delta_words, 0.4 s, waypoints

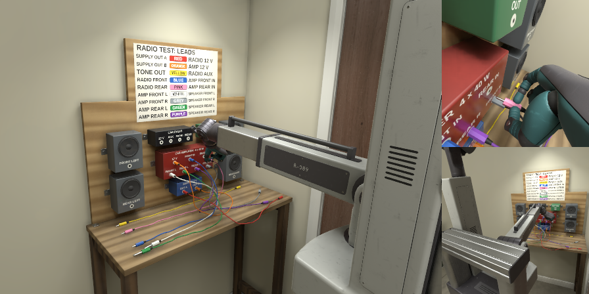R -38 375 1250, -29 91 29, 69 -1 72, 0, tips 18 39 104, 21 58 103, 7 33 70, -8 29 64, -17 31 56. Base. Camera 1419, 1 24 97, 100 -2 0

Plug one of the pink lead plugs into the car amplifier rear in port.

R left 4 up 1 away 1 tipnear 2 cw 1 tipleft 3t502514490i500488492m500500500r499500499l501500501 B500500500
